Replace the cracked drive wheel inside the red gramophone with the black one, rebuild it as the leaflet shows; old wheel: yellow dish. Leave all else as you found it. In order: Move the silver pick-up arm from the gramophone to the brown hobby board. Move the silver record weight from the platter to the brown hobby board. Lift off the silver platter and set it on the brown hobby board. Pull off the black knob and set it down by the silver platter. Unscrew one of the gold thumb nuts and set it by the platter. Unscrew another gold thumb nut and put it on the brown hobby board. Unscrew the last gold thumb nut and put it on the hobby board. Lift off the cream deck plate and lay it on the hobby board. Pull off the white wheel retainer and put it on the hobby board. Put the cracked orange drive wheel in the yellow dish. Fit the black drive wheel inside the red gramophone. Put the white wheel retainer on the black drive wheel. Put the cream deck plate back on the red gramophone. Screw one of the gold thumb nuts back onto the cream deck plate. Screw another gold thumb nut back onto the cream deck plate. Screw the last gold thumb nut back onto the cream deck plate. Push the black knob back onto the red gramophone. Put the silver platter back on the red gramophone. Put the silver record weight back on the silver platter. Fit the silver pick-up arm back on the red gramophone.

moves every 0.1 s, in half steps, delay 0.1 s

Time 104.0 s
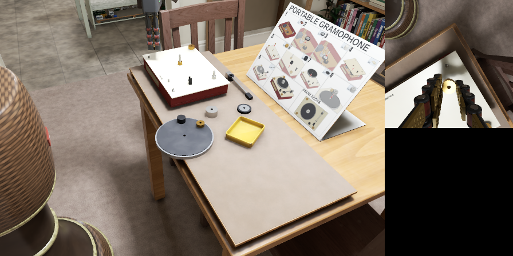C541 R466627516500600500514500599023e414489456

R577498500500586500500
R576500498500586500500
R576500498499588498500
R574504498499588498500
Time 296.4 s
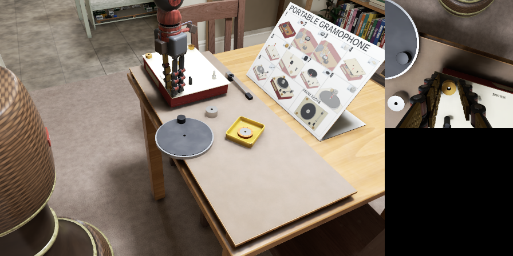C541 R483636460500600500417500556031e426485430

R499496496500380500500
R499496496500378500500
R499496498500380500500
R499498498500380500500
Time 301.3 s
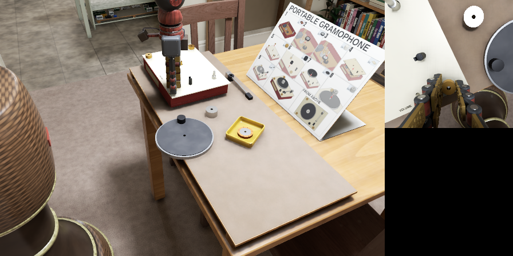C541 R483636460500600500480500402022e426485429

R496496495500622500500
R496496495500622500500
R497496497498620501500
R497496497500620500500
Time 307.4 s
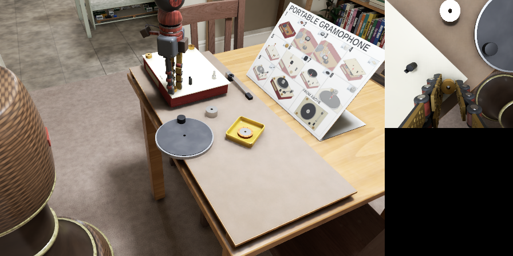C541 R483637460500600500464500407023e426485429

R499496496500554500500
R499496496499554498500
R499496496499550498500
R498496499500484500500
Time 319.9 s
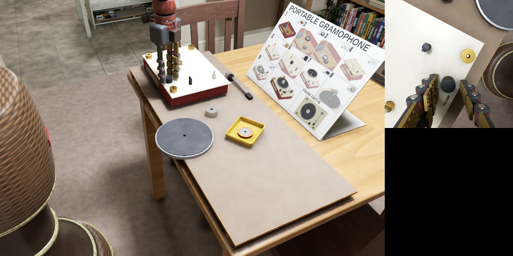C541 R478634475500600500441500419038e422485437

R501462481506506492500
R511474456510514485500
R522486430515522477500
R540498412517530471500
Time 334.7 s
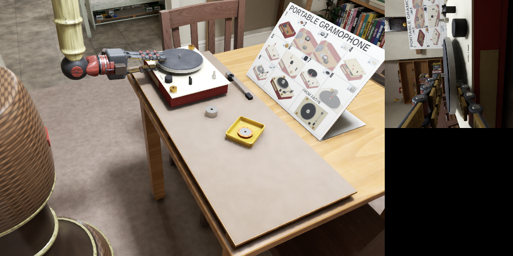C541 R468634496589519541483598492026e407517468

R492496494493500519500
R490496492494500516500
R488498493494500514500
R485498492495500512500
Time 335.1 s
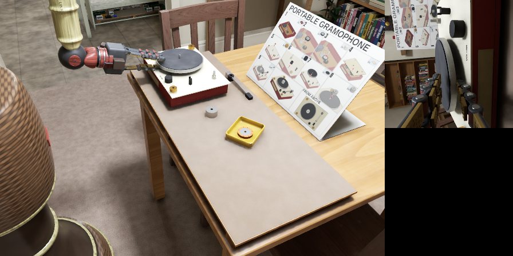C541 R467634495586530540473595488026e406511465

R480496489496500509500
R475494486496500507500
R478486489498500507500
R483478492498500507500
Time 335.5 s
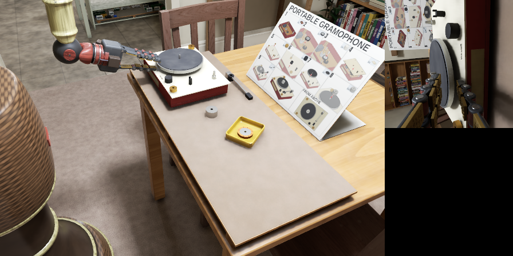C541 R462634493584537539467593484026e404505464

R488474493
R488476493499500502500
R492484494499500502500
hold
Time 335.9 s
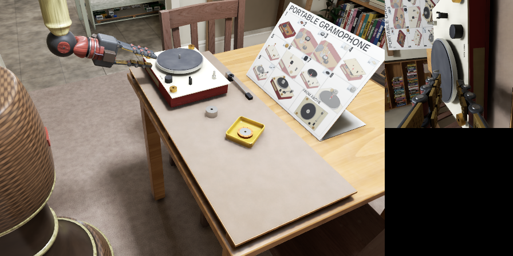C541 R460630492583540539464592483026e401499462

hold
hold
hold
hold
R501496496
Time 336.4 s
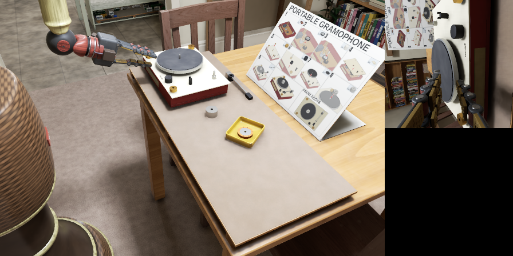C541 R460630491583540539463591483026e400498461

hold
Re505504511
hold
hold
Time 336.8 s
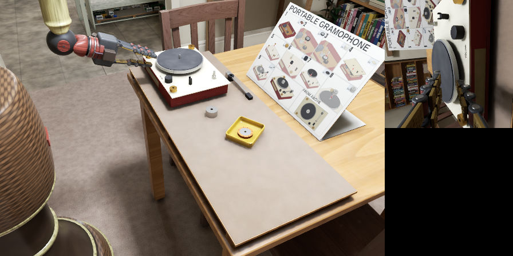C541 R460630491583540539463591483026e401498461

R503486495495494504523
R509474489489488507500
R523470479485482512500
R539474467478480516500
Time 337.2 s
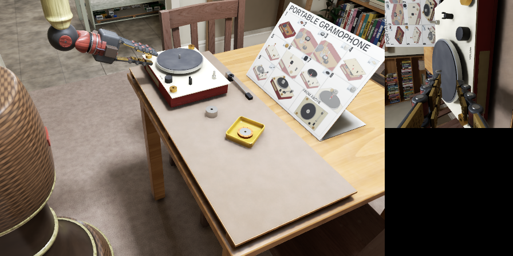C541 R461627490579545541462589476026e402493457

R556478454470476521500
R566484445465474524500
R572492437461476525500
R577496433460480528500
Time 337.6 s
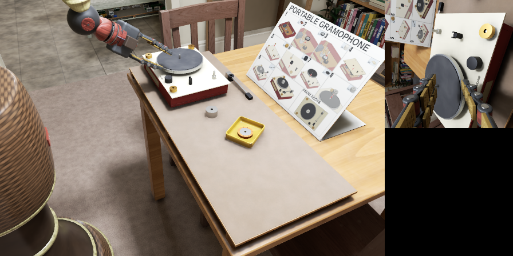C541 R475624479561568540455571446049e411476435

R577502433460488529500
R573504434465494530500
R553506450475498523500
R535504468483498515500
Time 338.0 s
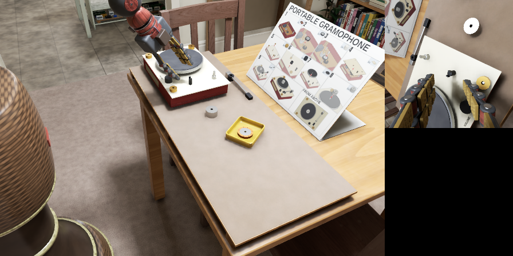C541 R490625468545586526448548429049e416473427

R523502477489498511500
R525500477491500511500
R526504472491500511500
R528506472491498513500
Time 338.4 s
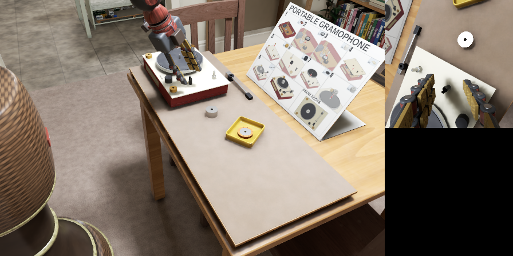C541 R495627463536591518445537425049e421474426

R541512462487494520500
R560518446481492530500
R567528440478490535500
R562534446482490534500
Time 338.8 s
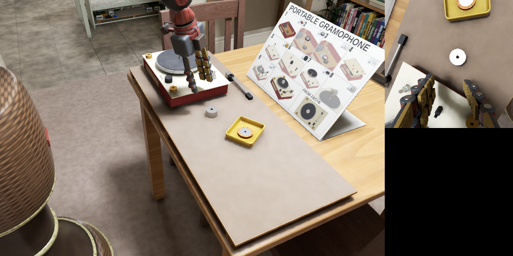C541 R506630454519598508444518419049e430479424

R539534462486490526500
R518528476493492519500
R504514491496496507500
R499502496
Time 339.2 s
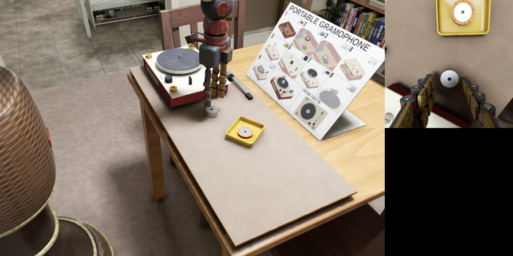C541 R514638448500600501448501415049e444492423

R498496501499500498500
R500496500500500500500
hold
hold
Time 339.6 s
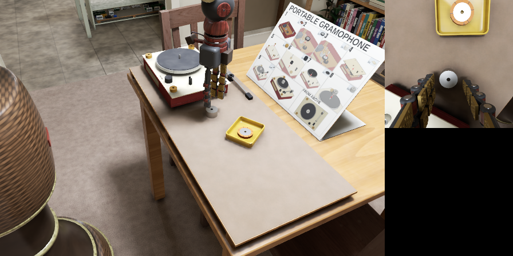C541 R514638448500600500448500415049e445494424

R498510499
R498520499
R498526499
R499524498
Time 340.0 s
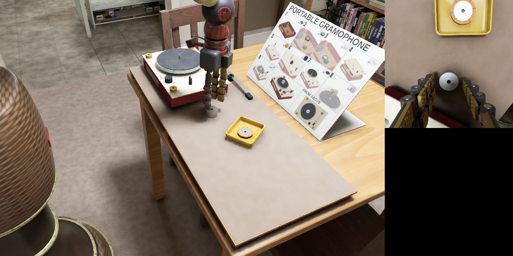C541 R514641448500600500448500415049e446495424

R498524499
R498522499
R498522499
R498518499
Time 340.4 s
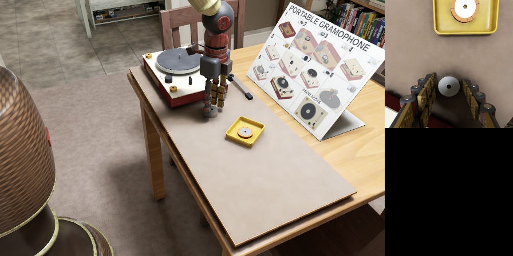C541 R514647448500600500448500415049e448499425

R499508498
hold
R498496499
R498496499500500500478
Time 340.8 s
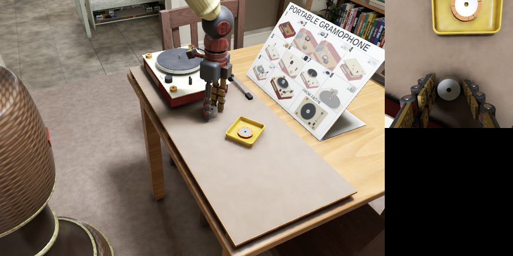C541 R514649447500600500448500415049e449501425

hold
hold
hold
hold
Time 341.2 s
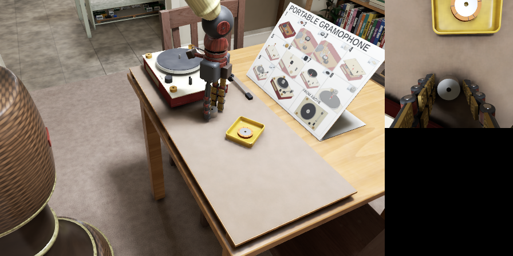C541 R514649447500600500448500415043e449501425

hold
hold
hold
hold
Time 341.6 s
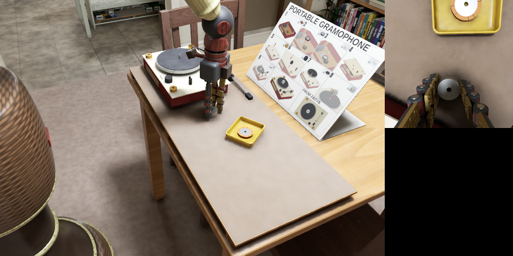C541 R514649447500600500448500415035e449501425

hold
R498482501
R498464501500496500500
R497446505499476498490
R492440510500452500500
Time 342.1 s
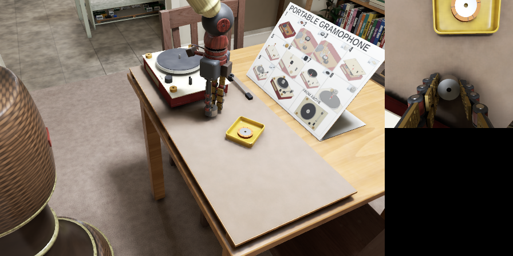C541 R514646448500600500449500414035e447499425

R485434527500432500500
R477432544500420500500
R472438557500414500500
R467446563501412502500
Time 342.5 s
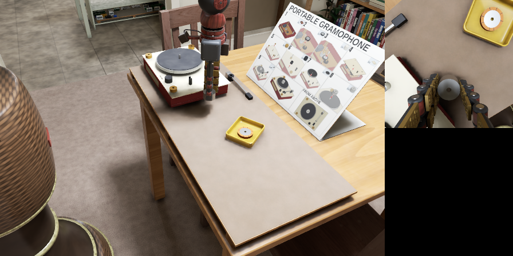C541 R511633453501600500492500400035e441490426

R465454568501414502500
R464458572500414500500
R462466573500412500500
R462468575500412500500
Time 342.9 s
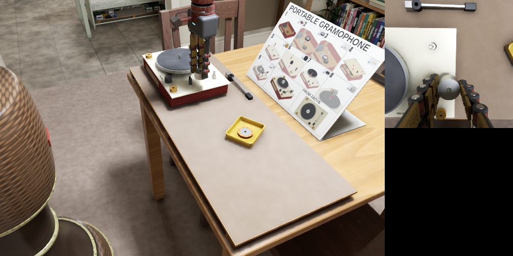C541 R503623470501600500561499421035e432484434

R462472573502414501500
R462476573502414501500
R462482575502414501500
R462484575500414500500
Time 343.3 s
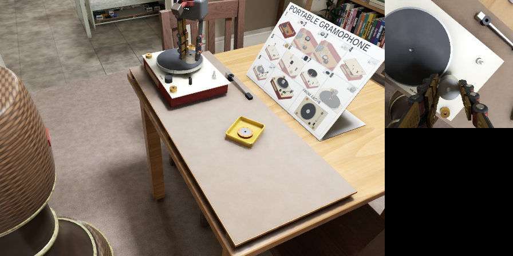C541 R495618486500600500596500473035e427483441

R462488573500416500500
R463490568502422499500
R468496556502434499500
R477500544502446499500
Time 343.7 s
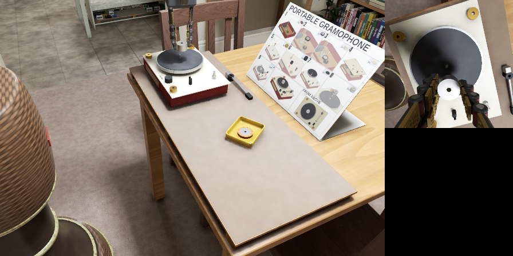C541 R488617500500600500597500526035e423483447

R485504529501460502500
R490508517501472502500
R493506506502486499500
hold
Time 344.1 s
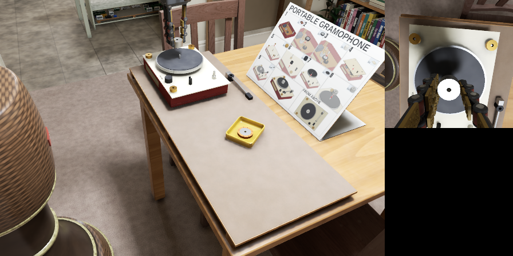C541 R484619507500600499584501555035e423486452

hold
hold
R506506486
R515516477
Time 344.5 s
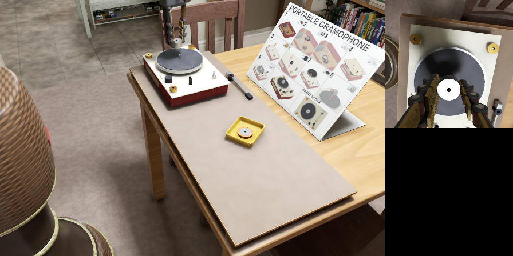C541 R484619508501600500583499556035e422485451

R513522478
R507518488500500500500
R500508494
hold
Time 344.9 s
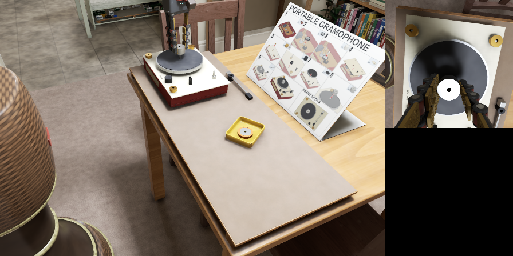C541 R487624504500600500583500556035e425488451

hold
hold
hold
R499498498
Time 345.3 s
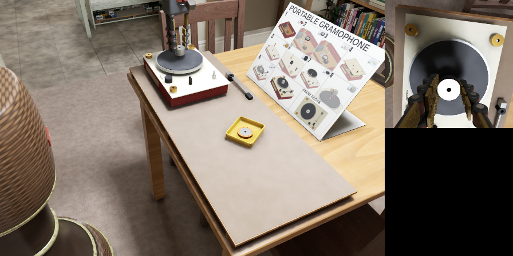C541 R487624504500600500583500556035e425488451

hold
R497500497
R497504497
R497506497
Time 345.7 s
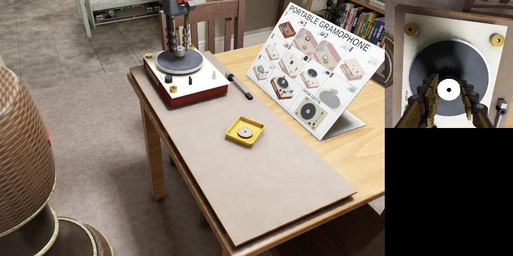C541 R486625504500600500583500556035e425488451

R499506498
R499506498
R499506496
R499504496
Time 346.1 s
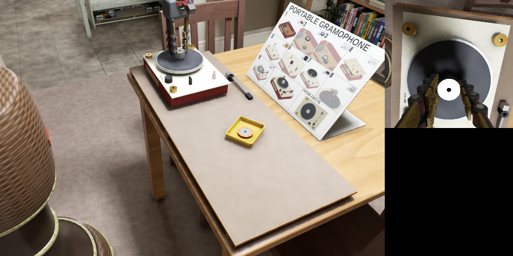C541 R486628504500600500583500556035e426490452

R499504496
R499502498
hold
hold
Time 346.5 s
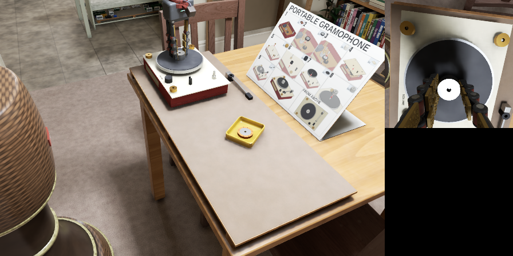C541 R487629504500600500583500556035e426491452

hold
R497496497500500500514
hold
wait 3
R499496498
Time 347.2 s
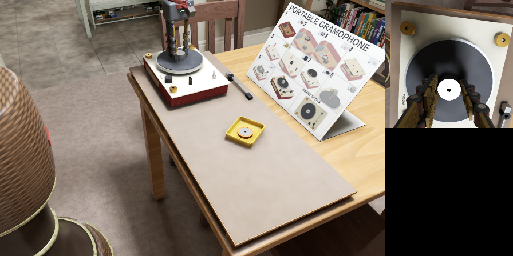C541 R486629504500600500583500556044e426491452

hold
hold
hold
hold
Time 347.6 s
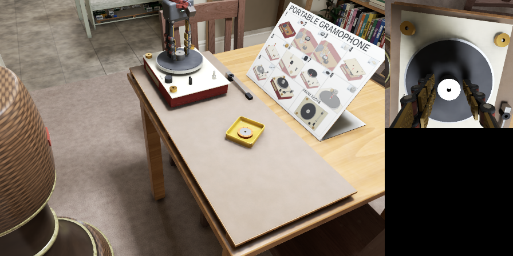C541 R486629504500600500583500556049e426491452

R499480496
R499464496500500500485
R503452497
R509452495500502500500
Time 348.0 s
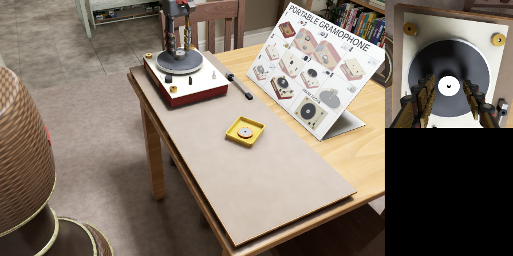C541 R487625504500600500583500556049e425489451

R529466494502504501500
R554482494502506501500
R578504489502508501500
R591518490502508501500
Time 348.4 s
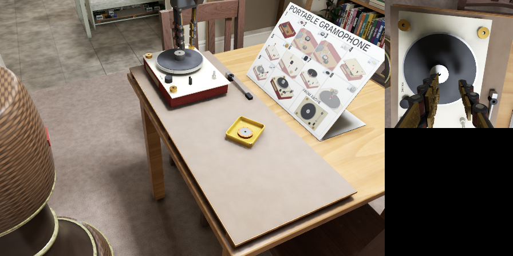C541 R497620503499600501585500553034e430491449

R594528487502508501500
R592532487504508499500
R588536488504508499500
R586540487504510499500
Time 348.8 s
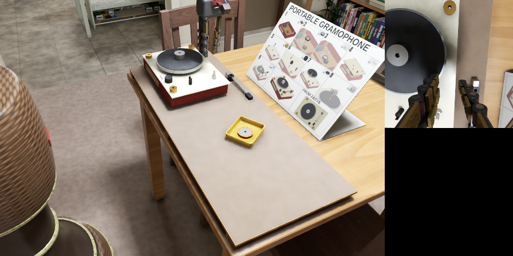C541 R515626502498600503588500548034e439502449

R580542489502510499500
R568542490502508499500
R546536494
R526526495503504497500
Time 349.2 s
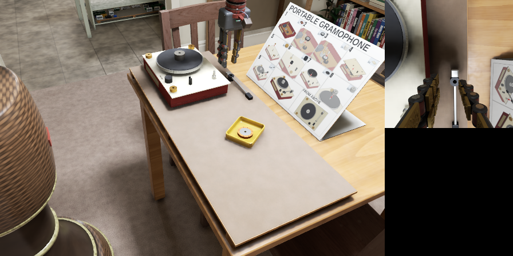C541 R532636500497600504590501543034e450520449

R508512498
hold
hold
hold
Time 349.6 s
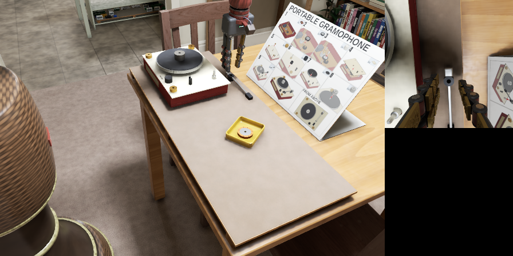C541 R534638500498600505591500542034e452525448

R499510496500502500500
R500522494500504500500
R500528494500504500500
R499524496
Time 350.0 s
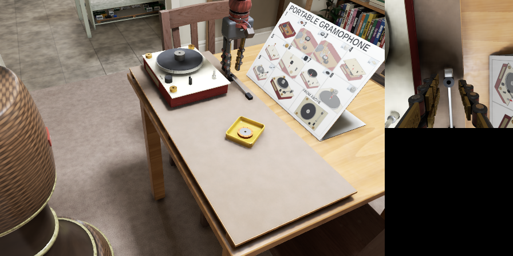C541 R534642500498600505592500540034e453527448

R497522497
R497522497
R498520499
R498518499
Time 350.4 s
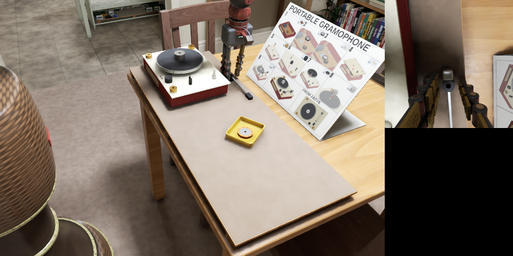C541 R534648500498600505592500539034e454532449

hold
R497500497
hold
R497496497500500500466
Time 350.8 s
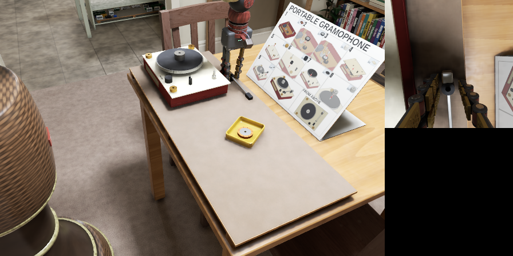C541 R534650500498600505592500539034e454533449

hold
hold
hold
hold
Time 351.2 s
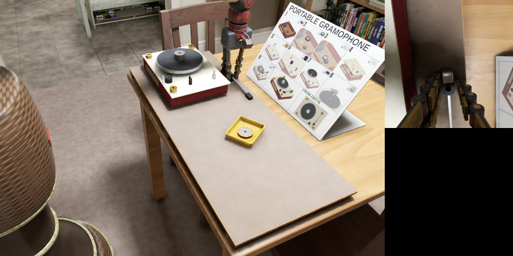C541 R534650500498600505592500539024e454533449

hold
hold
hold
hold
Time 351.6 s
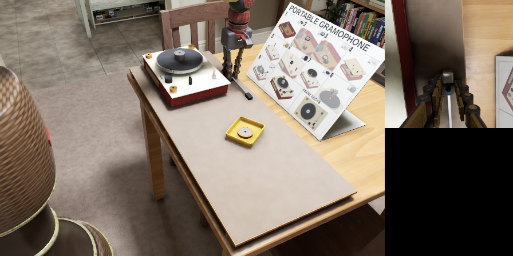C541 R534650500498600505592500540019e454533449

hold
R497478497
R497460497
R499444498
R497444497500504500500
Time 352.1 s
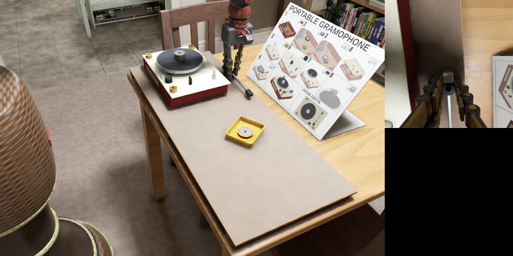C541 R534645500498600505592500539019e453530449

R496452493499520502500
R492462488497540503500
R487466475497562503500
R484460465496578501500
